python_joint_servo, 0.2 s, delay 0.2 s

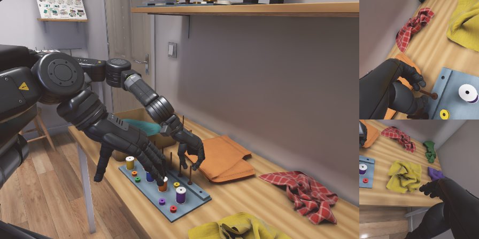R joints 115 80 -97 126 74 -74 48, 421 -328 270, 0 0 -100, 100 0 0, 96, tips 15 -12 123, 21 106 124, 4 106 125, -13 107 122, -28 104 102. L joints 88 7 -100 70 53 -62 72, 603 -44 96, 0 0 -100, -100 9 0, 15, tips 15 -32 124, 24 -62 126, 6 -62 126, -10 -40 66, -22 -39 59. Torso joints 270. Base. Camera 456 -741 559, 14 91 -38, 99 -14 3
right.servo_j([2.015, 1.403, -1.702, 2.202, 1.299, -1.289, 0.841])
right.gripper.move(0.096)
right.move_thumb(0.015, -0.012, 0.123)
right.move_index(0.021, 0.106, 0.124)
right.move_middle(0.004, 0.106, 0.125)
right.move_ring(-0.013, 0.107, 0.122)
right.move_little(-0.028, 0.104, 0.102)
left.servo_j([1.539, 0.114, -1.749, 1.225, 0.930, -1.081, 1.251])
left.gripper.move(0.015)
left.move_thumb(0.015, -0.032, 0.124)
left.move_index(0.024, -0.062, 0.126)
left.move_middle(0.006, -0.062, 0.126)
left.move_ring(-0.010, -0.040, 0.066)
left.move_little(-0.022, -0.039, 0.059)
torso.move(0.270)
base.move(0.000, 0.000, 0.000)

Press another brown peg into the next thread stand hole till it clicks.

right.servo_j([2.018, 1.404, -1.699, 2.203, 1.302, -1.293, 0.840])
left.servo_j([1.531, 0.102, -1.786, 1.211, 0.915, -1.058, 1.286])
left.gripper.move(0.002)
left.move_thumb(0.015, -0.037, 0.124)
left.move_index(0.024, -0.052, 0.126)
left.move_middle(0.006, -0.053, 0.126)
left.move_little(-0.021, -0.039, 0.059)
torso.move(0.269)
